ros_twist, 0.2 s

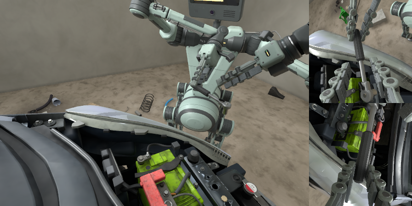R 499 -18 969, 80 -17 -58, 49 -39 78, 19. L 548 79 1021, -12 -68 -72, -71 57 -42, 37. Camera 1081 26 1265, -77 -28 -57, -35 94 1

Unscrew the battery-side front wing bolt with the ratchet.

right_twist: {linear: {x: 0.000, y: 0.000, z: 0.003}, angular: {x: 0.00, y: 0.00, z: 0.00}}
right_gripper: {position: 0.000}
left_twist: {linear: {x: -0.004, y: -0.050, z: -0.060}, angular: {x: -0.11, y: 0.11, z: -0.09}}
left_gripper: {position: 0.037}
